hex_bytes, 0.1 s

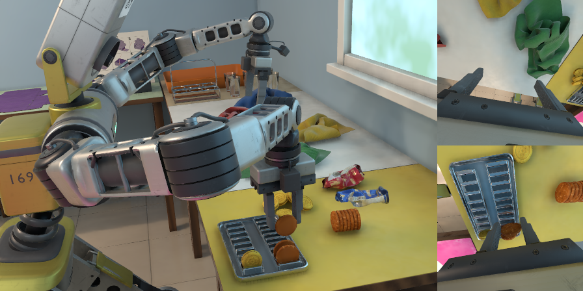R 93 442 763, 0 100 -1, 96 0 27, 42. L 80 333 1282, -14 99 -3, 21 0 -98, 110. Base. Camera 514, -3 35 94, 100 7 0

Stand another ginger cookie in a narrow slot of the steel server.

7F17DA8247FA7FD849A4C800800800800800800000800800800
